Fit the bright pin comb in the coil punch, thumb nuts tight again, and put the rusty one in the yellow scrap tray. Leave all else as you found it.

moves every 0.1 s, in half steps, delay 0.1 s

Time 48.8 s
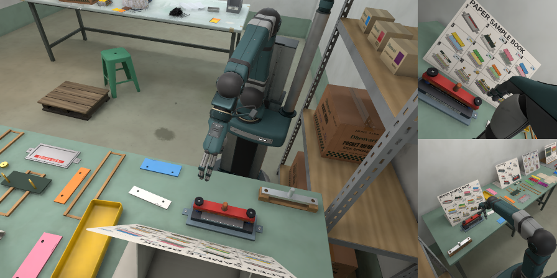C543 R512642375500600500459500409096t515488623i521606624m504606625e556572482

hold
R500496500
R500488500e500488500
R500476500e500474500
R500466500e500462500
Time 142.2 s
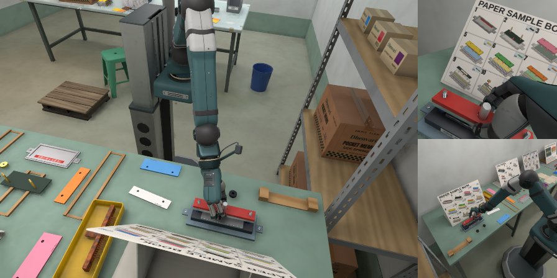C543 R521667351537592489475499403027t515524624i524566626m506567625e494550438

Rt501512497i499492498m500495498
Rt500504499i500497499m500498499
Rt500499500i500501500m500501500
Rt500497500i500503500m500503500
Rt500495500i500505500m500505500
Rt500493500i500509499m500508500
Rt500497500i500507499m500506500
Ri500503500m500503500
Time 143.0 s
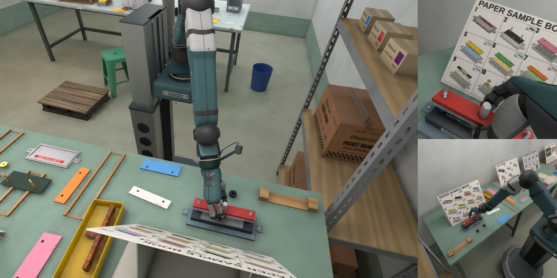C543 R521667351537592489475499403039t515519624i523573625m506573625e494550438

R500496500
R500480500
R500462500
R500448500
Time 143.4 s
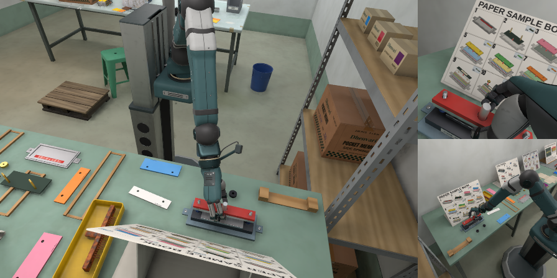C543 R521664351537592489475498403041t515519624i523574626m506575625e494548440

R500442500
R501452502500500500500
R501466502
R502484499
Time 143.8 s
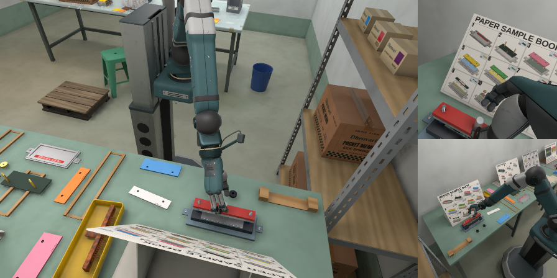C543 R521653351537592489475498403040t515519624i523574626m506575625e492543446

hold
hold
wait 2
Rt500497501i500505501m500495498
Rt500487502i498515502m499481487
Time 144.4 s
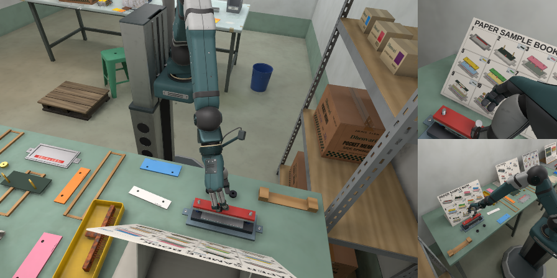C543 R521653351537592489475498403041t515519624i523575626m506575625e492543446

Rt500477501i495524500m499474471
Rt500474498i494524497m500476457
Rt500482497i494515496m501488469
Rm501497481
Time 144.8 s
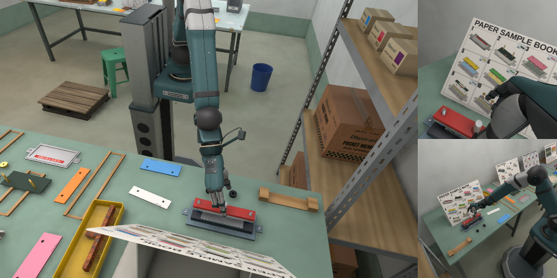C543 R521653351537592489475498403067t515491624i517603625m506544582e492543446

hold
Rm500500496
Ri500501500
hold
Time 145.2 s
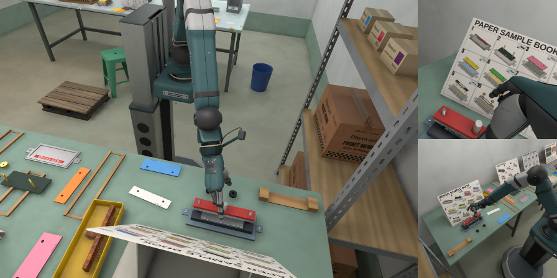C543 R521653351537592489475498403072t515488623i515606623m506543575e492543446

hold
hold
R504500509500494504500t500508501i499486502
R511502519501486511500t500511501i499483502
R515504528500480515500t500515501i500485501
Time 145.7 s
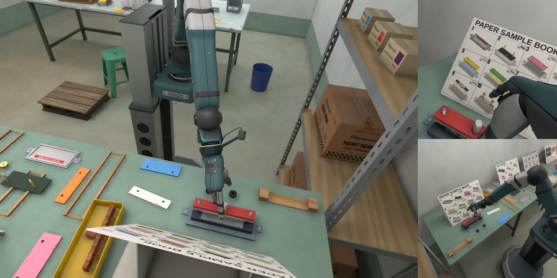C543 R522653352536593490478498403063t515493624i515597625m506543575e493543447

R518504534501476517500t500512500i500489500
R521504537500474520500t500512500i500489500
R524506537500472520500t500513500i500489500
R524506537500472520500t500512500i500496500
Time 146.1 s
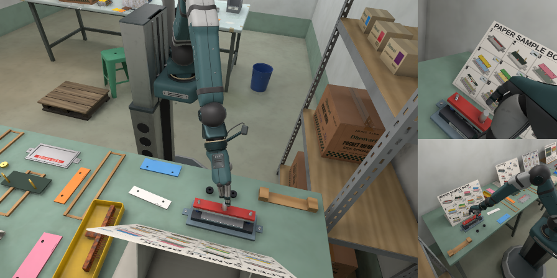C543 R525654359524597495496496400039t515509624i515581626m506543575e494541450

R523506540502472519500t500504500i500498500
R523506540501472517500t501502500i501494499m500500499
R524506537499472518500t500502500i500496500m500501500
R524508537499470518500i500497500m500501500
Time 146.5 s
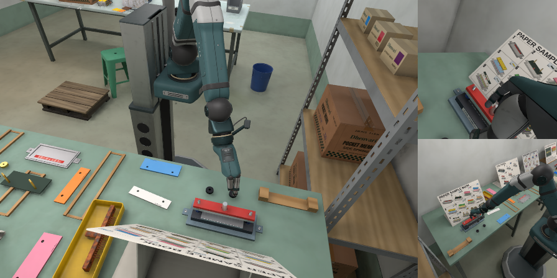C543 R529655367512599499517497401028t515516624i515575625m506543574e496539453

R521512537501472517500t500509499i500491499m500500498
R518536529501478513500t500503500i500497500m500499500
R511558519500486509500t500499500i500503500m500500501
R507560510500492504500t500497500
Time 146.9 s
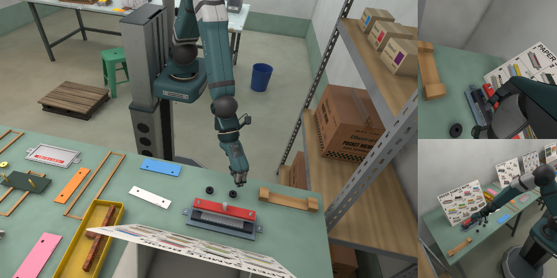C543 R532663374500600500535500406021t515521624i515571625m506543574e499541451

R504544505i500503500
R501522502
hold
hold
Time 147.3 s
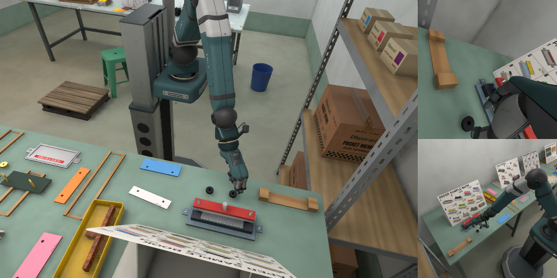C543 R532669375499600500537501407025t515519624i515574625m506544574e500544448

hold
R501522502
R499542503
R499548503
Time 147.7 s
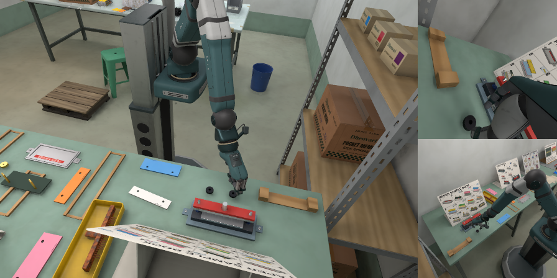C543 R532673375499600500537501407025t515519624i515574625m506544574e501546445

R500540500
R500534500
R500528500
R498516501
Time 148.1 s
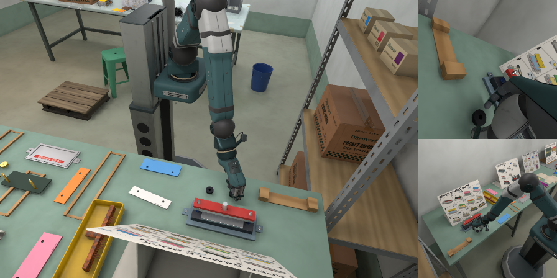C543 R532681375499600500537501407025t515519624i515574625m506544574e503551441

hold
R501500502
Rt500505500i500495500
hold
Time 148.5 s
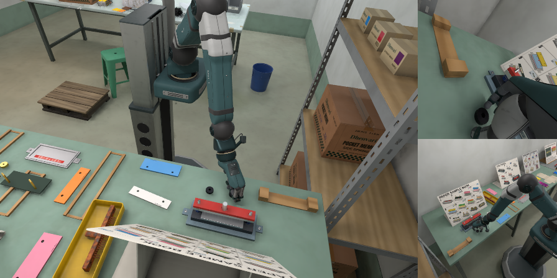C543 R532681375500600500537500407021t515522624i515572625m506544574e503551440

Rt500505500
Rt500504500i500495500
Rt500503500
Rt500503500i500495500
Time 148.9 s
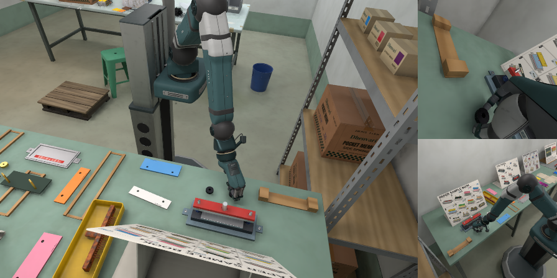C543 R532681375500600500537500407014t515526624i516567626m506544574e503551440

Rt500503500i500495500
Rt500499500i500499500
Rt500504499i500495498m500500499
Rt500510498i501490497m500500497
Rt501513497i502488497
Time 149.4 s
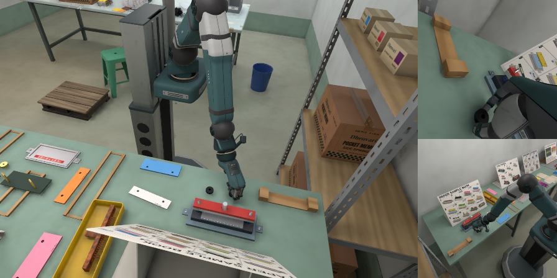C543 R532681375500600500537500407013t515526624i515565625m506544574e503551440

Rt501513497m500500497
R500496500t501514497i501488497m500500497
R500480500m500500497
R500462500t501513497i501487496m500500497
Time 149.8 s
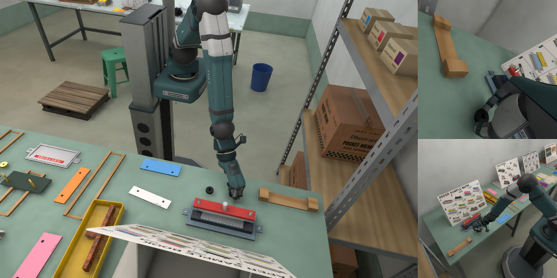C543 R532680375499600500537501407012t515528624i515565625m506544570e503550441

R500458500m500500497
R500464500
R499480498m500500497
R500492500
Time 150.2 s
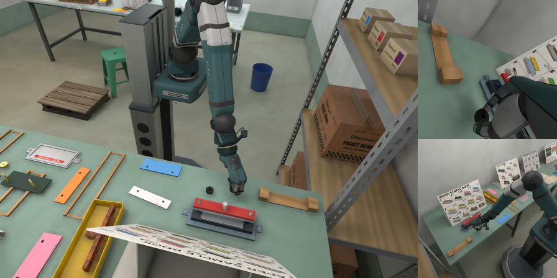C543 R532673375500600500537500407011t515528624i515565625m506544567e501546445

R500498500m500500497
hold
R500496500
R500476500
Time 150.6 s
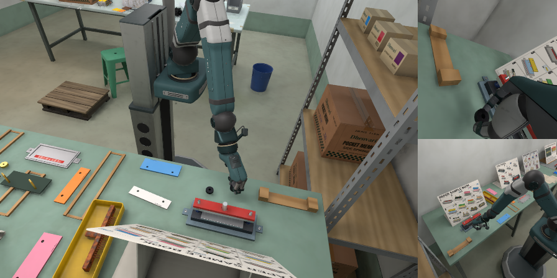C543 R532672375499600500537500407011t515528624i515565625m506544563e501545446

R501452497
R505428487
R511420471
R520440442
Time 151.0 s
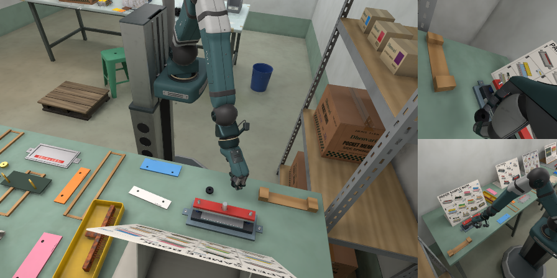C543 R533659372500600500536500407011t515528624i515565625m506544563e499540452

R526468418500502500500
R529490405
R530500407
R525504425
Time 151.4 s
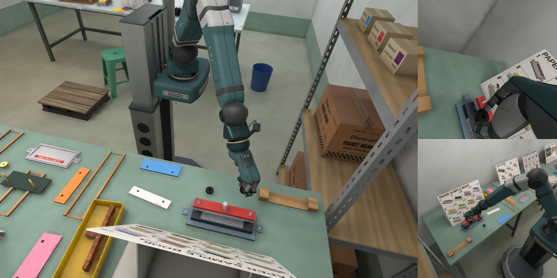C543 R538655357499600501536501407011t515528624i515565625m506544563e501547444

R519508445
R510514469
R503520488
R499516498
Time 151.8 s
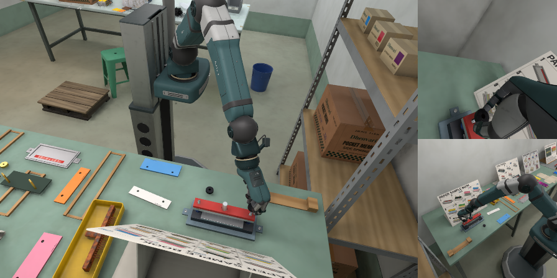C543 R542657347499600501536501407011t515528624i515565625m506544563e503553439

hold
hold
hold
R500504500
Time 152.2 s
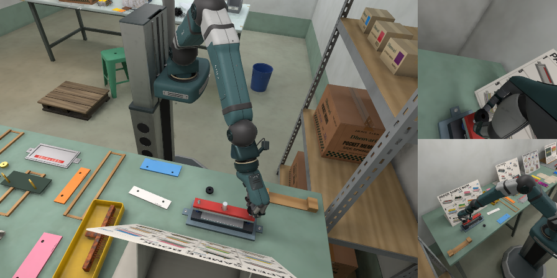C543 R542659347499600500536500407011t515528624i515565625m506544563e503553438

R499510498
R499512498
R500512500t500513496m500501500
R500508500
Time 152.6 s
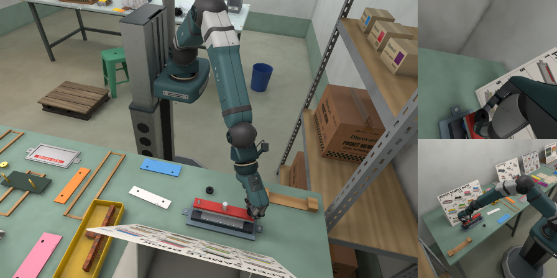C543 R541661346499600500536500407012t515528624i515565625m506544563e504554437

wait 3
Rt500506498i501493498
Rt500499500i500499500
Rt500498500i500502500
Rt500497500i500503500
hold
Rt500499500
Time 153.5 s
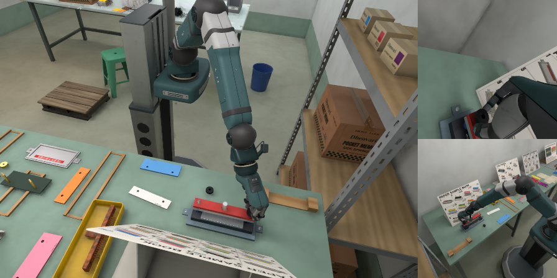C543 R541661346499600500536500407017t515524624i515568625m506545563e504554437

R490502493500502500500t500501500m500499504
R474502481500506500500m500498507
R473502470500508500500m500498505
R490502465m500498504
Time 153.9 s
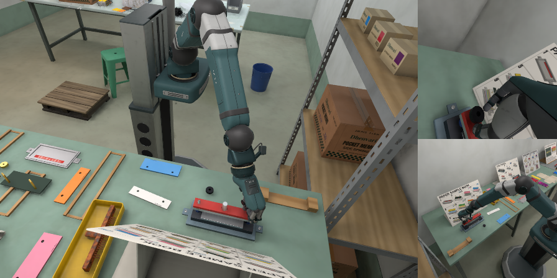C543 R538662343500600500532500405016t515525624i515568625m506543569e502556435

R512502483500498500500m500499503
R524500520500494500500m500500502
R537498533500492500500m500500502
R555500514500492500500t506500501m500501502
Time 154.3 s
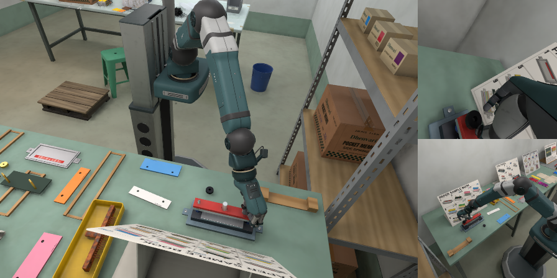C543 R541662344500600500535501406018t508522624i515569625m507542571e504556436

R545500517500492500500t509504501
R507500554t508510500
R471500557500502500500t503507499m500501501
R464496512499506498500t499502499
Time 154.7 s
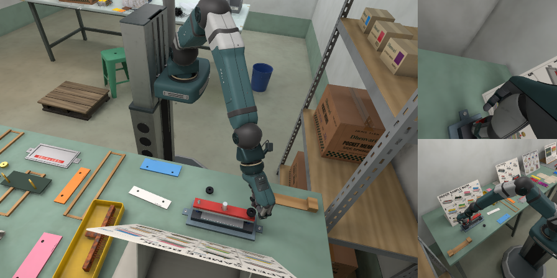C543 R544662352500600500538500408015t517526625i515569626m507543573e505552440

R461502476500508500500t498500500i500499500m500501501
R441504485503510501500t498499500i499497499
R445500481502510499500i499493499
R487498447i500488498
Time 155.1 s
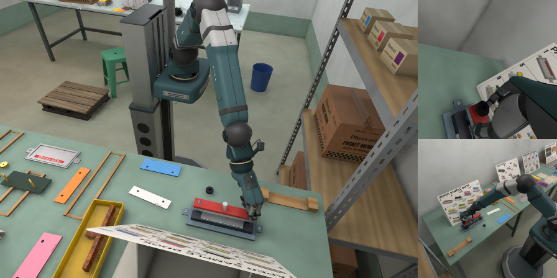C543 R536662348500600500532500405016t515526624i515571626m507544574e501552438

R529502443500498500500i500494499
R537506490501494502500i500499500
R539498524500492500500i500502501
R553496515497490499500t505501500
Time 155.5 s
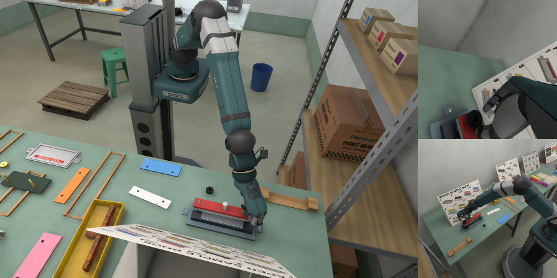C543 R543662345500600501536501407020t509521625i515568626m507544574e504556435

R544500515t508504500i500501500
R508500551500496500500t508510499
R471498557500500500500t503507499
R462496513500506500500t500501500
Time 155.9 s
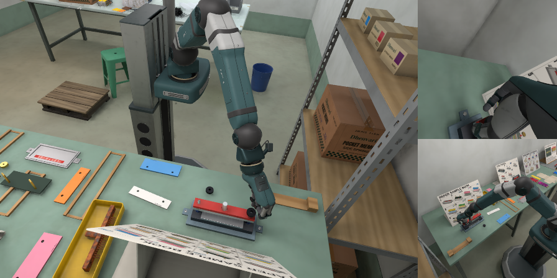C543 R544662352500600500538500408014t517527624i515568625m507544574e505552440

R459502477502510499500t498499500
R442504483502510499500
R445500481500508500500i499494499
R487498447i499489498
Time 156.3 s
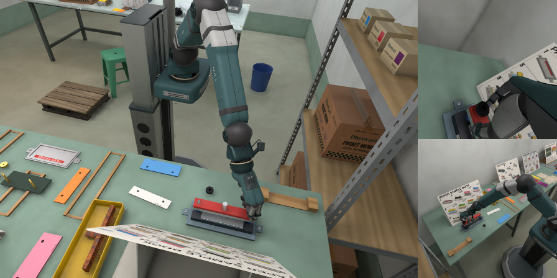C543 R536662348500600500533500405017t516526624i515572626m507544574e501552438

R526502442i500494499
R536506488503494501500i500499500
R539498524500492500500
R555496514497492499500i500501500
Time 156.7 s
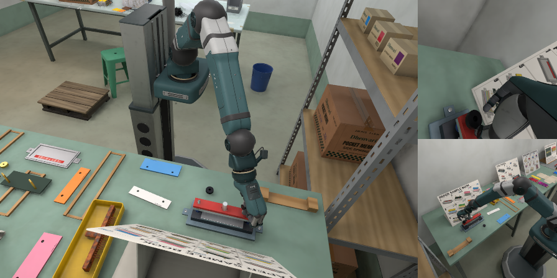C543 R541662344499600501535501406018t509522624i515567625m507544574e504556435

R545500517499492498500t508504500i500501500
R507500554500496500500t508510499
R471498557500500500500t503508499
R461496511500506500500t500502500
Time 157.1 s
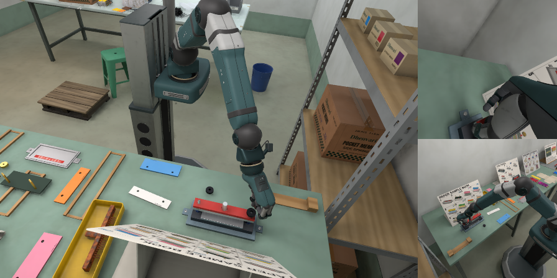C543 R544662353500600500538500408014t517527624i516569625m507544574e505552439

R459502477500510500500t498499500
R441504485502510499500
R445500481502510499500i498494499
R487500447i499488499
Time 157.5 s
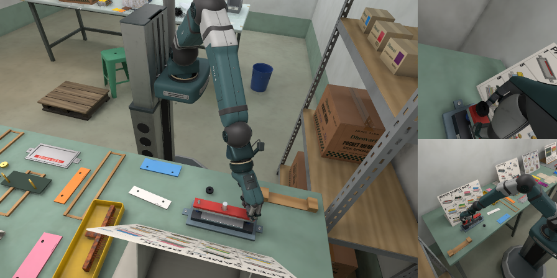C543 R536662348500600500532500405017t516526624i515572626m507544574e501552438

R526502442501498502500
R536506488501494502500i500499500
R541498523498492501500i500501500
R555496514497490499500
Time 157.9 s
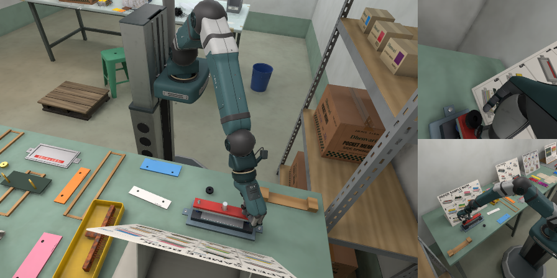C543 R543662345499600500536501407020t509520624i515567625m507544574e504557435

R545498517t507505500i500501500
R507500554500496500500t507510500
R471498557500502500500t503508499
R461496511500506500500t500502500
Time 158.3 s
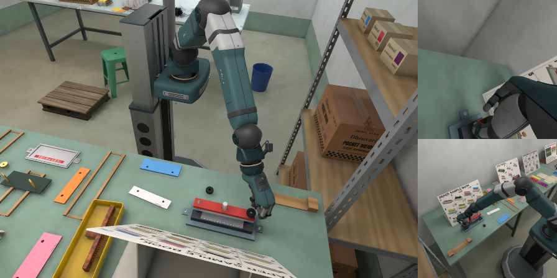C543 R544662353500600500538500407014t517527624i516569626m507544574e505552439

R459502477500508500500t499499500
R440504484500510500500
R445502481502510499500t499499500i498494499
R487500447i500489499
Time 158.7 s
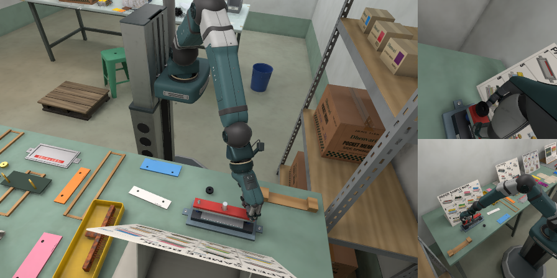C543 R536662348500600500533500405016t516526624i515571626m507544574e501552438

R526500442501500502500
R537504490501494502500i500499500
R541498523500492500500i500501500
R555496514497492499500
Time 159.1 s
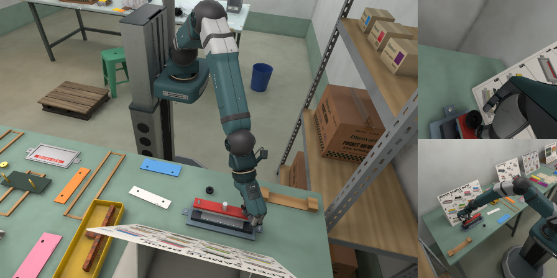C543 R541662344499600501535501406018t509522624i515567625m507544574e504557435

R545500517497492499500t508504500
R507500554t508510499
R471498557500502500500t503508499
R461496511500506500500t499502500
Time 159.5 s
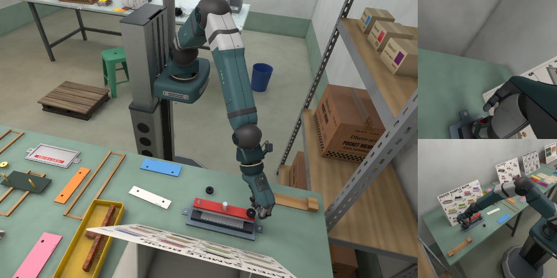C543 R544662353500600499538500407014t517527624i516569626m507544574e505552439

R459502477503508501500t498499500
R440504484503510501500
R436502505502510499500i498494499
R461498511i500488498
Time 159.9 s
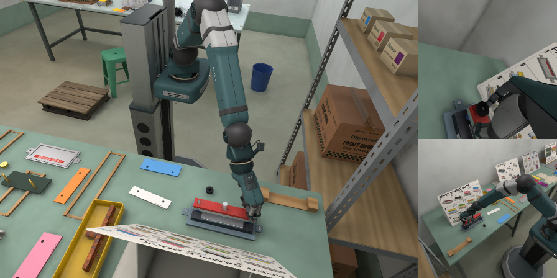C543 R534662350500600500532500405016t515526624i515569626m507544574e501552439

R491498504
R499504498i500499500
R499502498500500500500i500501500
hold
